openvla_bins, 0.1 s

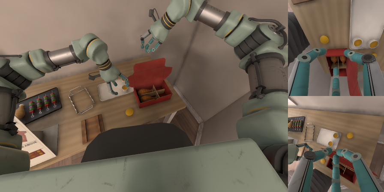R 13 -262 541, -53 28 80, 84 12 52, 11, tips 0 -21 147, 9 5 147, -8 5 147. L -143 -51 566, 18 54 82, -69 -53 50, 63, tips 0 32 147, 33 -19 148, -41 -24 152. Base. Head -8 56. Camera 632, 0 -56 -83

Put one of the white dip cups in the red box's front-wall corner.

128 128 128 128 128 128 19 128 128 128 128 128 128 128 128 128 127 127 128 128 128 128 128 128 128 128 129 128 128 127 127 128 128 128 128 128 128
